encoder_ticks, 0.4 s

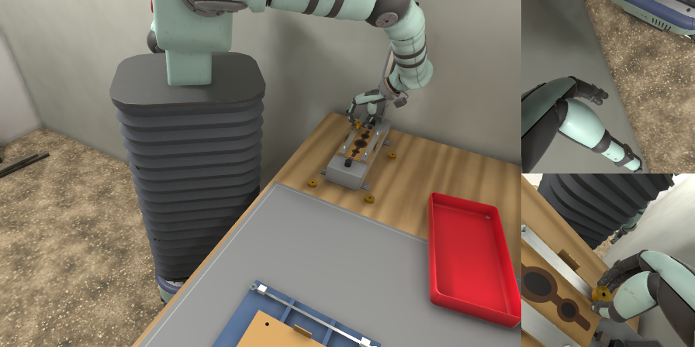R joints 89 25 -127 58 -34 73 29, 451 -97 843, 0 1 -100, -78 62 1, 17, tips 12 25 104, 20 54 105, 6 55 105. L joints -29 10 0 51 0 -31 0, -102 383 500, -68 30 -67, -70 0 71, 81, tips 13 10 103, 18 -89 104, 3 -89 105. Torso joints 310. Base. Camera -2 -906 1366, 15 75 -64, 98 -17 3
3065,2332,599,2713,1662,2884,2378,17,12,25,104,20,54,105,6,55,105,1721,2161,2050,2633,2049,1699,2047,81,13,10,103,18,-89,104,3,-89,105,310,0,0,2048

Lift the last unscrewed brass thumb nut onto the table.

3063,2297,599,2662,1594,2976,2286,1,15,52,93,18,42,101,5,40,99,1722,2161,2050,2631,2048,1700,2047,81,13,10,103,18,-89,104,3,-89,105,310,0,0,2048
